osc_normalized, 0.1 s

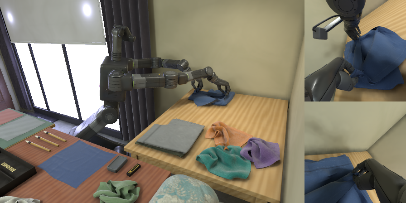R 802 -54 824, 18 -1 -98, 98 -5 18, 0, tips 16 54 118, 24 61 126, 3 56 123, -13 53 121, -27 55 109. L 638 73 825, 0 0 -100, -97 26 0, 1, tips 13 -44 122, 16 -60 125, 5 -61 125, -13 -56 122, -27 -57 109. Base. Camera 186 -1423 1413, 6 92 -40, 99 -10 -7

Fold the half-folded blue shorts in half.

[0.008, 0.005, 0.000, 0.001, -0.003, 0.010, 1.00, -0.014, -0.147, 0.056, 0.007, 0.096, 0.028, 0.000, 0.066, 0.013, 0.000, 0.051, 0.003, -0.004, 0.051, 0.003, 0.002, 0.010, 0.002, -0.002, -0.004, 0.016, 1.00, -0.015, 0.147, 0.057, 0.001, -0.094, 0.025, -0.003, -0.066, 0.013, 0.000, -0.054, 0.000, -0.001, -0.042, 0.001, 0.000, 0.000, 0.000]
